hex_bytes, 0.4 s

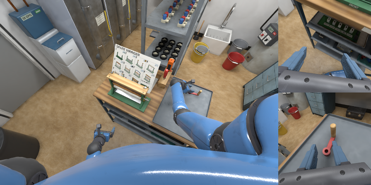R 439 817 518, 79 60 16, 20 0 -98, 41. L -238 861 202, 2 74 67, 99 8 -11, 94. Base. Camera 1748, 0 86 51, 100 0 0

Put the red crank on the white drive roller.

703806978800800800907800800800800800800000800800800
